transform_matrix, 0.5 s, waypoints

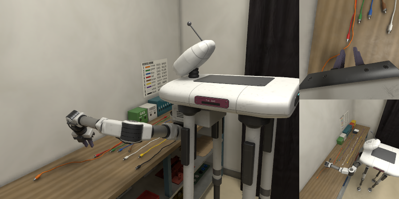R 685 313 116, 19 -38 -90, -90 -44 0, 26. Base. Camera -343 923 668, 64 -73 -26, -76 -64 -7
matrix: 0.396 -0.899 0.188 0.685 -0.814 -0.438 -0.382 0.313 0.425 -0.001 -0.905 0.116; gripper: 0.026
base: 0.000 0.000 0.000

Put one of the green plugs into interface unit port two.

matrix: 0.396 -0.899 0.188 0.685 -0.814 -0.438 -0.382 0.312 0.425 -0.002 -0.905 0.116
base: 0.013 -0.070 -0.049
